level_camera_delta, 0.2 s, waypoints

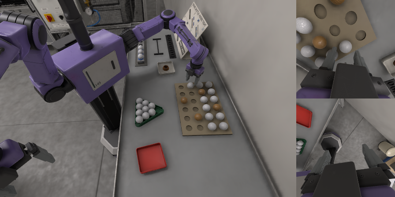R -340 399 66, 0 100 0, -67 0 -75, 94. L 238 674 639, 0 100 0, -71 0 71, 52. Base. Camera 1623, -5 80 60, 100 7 0

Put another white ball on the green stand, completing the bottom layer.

R500500500 L500510500 B500500500
